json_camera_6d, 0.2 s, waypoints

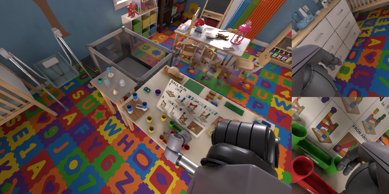R 251 302 791, 12 64 76, 76 -55 35, 56, tips 15 11 124, 24 82 126, 5 82 125, -11 40 66, -27 38 59. L -321 654 488, -7 49 87, 98 -12 14, 96, tips 15 12 123, 26 -105 124, 5 -106 125, -16 -106 122, -40 -102 103. Base. Head -56 58. Camera 924, 0 -54 -84
{"right": {"position": [0.251, 0.302, 0.791], "rotation": [-0.639, -0.534, 0.553, 0.760, -0.550, 0.347], "gripper": 0.056, "thumb": [0.015, 0.011, 0.124], "index": [0.024, 0.082, 0.126], "middle": [0.005, 0.082, 0.125], "ring": [-0.011, 0.040, 0.066], "little": [-0.027, 0.038, 0.059]}, "left": {"position": [-0.321, 0.654, 0.488], "rotation": [-0.170, -0.862, 0.477, 0.983, -0.115, 0.143], "gripper": 0.096, "thumb": [0.015, 0.012, 0.123], "index": [0.026, -0.105, 0.124], "middle": [0.005, -0.106, 0.125], "ring": [-0.016, -0.106, 0.122], "little": [-0.040, -0.102, 0.103]}, "base": [0.000, 0.000, 0.000], "head": [-0.972, 1.004]}

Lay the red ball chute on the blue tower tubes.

{"right": {"position": [0.251, 0.322, 0.831], "rotation": [-0.640, -0.534, 0.553, 0.759, -0.550, 0.348], "gripper": 0.043, "thumb": [0.015, 0.018, 0.124], "index": [0.023, 0.074, 0.126], "middle": [0.005, 0.074, 0.125], "ring": [-0.011, 0.040, 0.066], "little": [-0.027, 0.038, 0.059]}, "left": {"position": [-0.321, 0.654, 0.488], "rotation": [-0.171, -0.862, 0.477, 0.983, -0.115, 0.143], "gripper": 0.096, "thumb": [0.015, 0.012, 0.123], "index": [0.026, -0.105, 0.124], "middle": [0.005, -0.106, 0.125], "ring": [-0.016, -0.106, 0.122], "little": [-0.040, -0.102, 0.103]}, "base": [0.000, 0.001, 0.000], "head": [-0.971, 1.004]}
